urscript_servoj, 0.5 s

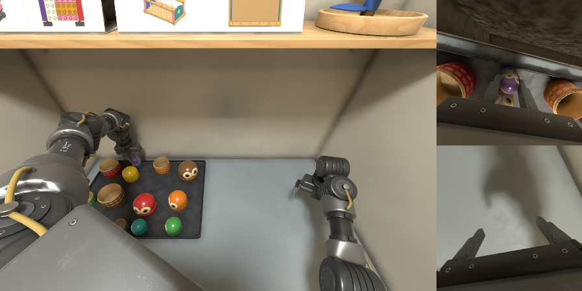R joints 37 -10 -9 70 -6 -108 19, 613 -116 102, 0 0 -100, 0 -100 0, 110. L joints 68 60 -104 35 -56 19 102, 451 732 54, 6 4 -100, 49 -87 0, 36. Torso joints 797. Base. Head 29 43. Camera 124 40 739, 64 35 -68, 48 -88 0
servoj([0.6442, -0.1670, -0.1651, 1.2255, -0.1028, -1.8888, 0.3296]) # right
rq_move(0) # right
servoj([1.1805, 1.0387, -1.8144, 0.6064, -0.9751, 0.3262, 1.7880]) # left
rq_move(172) # left
set_torso([0.797])
set_base([0.000, 0.000, 0.0000])
set_head([0.4984, 0.7500])

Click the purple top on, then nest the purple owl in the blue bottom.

servoj([1.1726, 1.0324, -1.8148, 0.5948, -0.9678, 0.3320, 1.7870]) # left
rq_move(192) # left
set_base([0.000, 0.000, -0.0001])
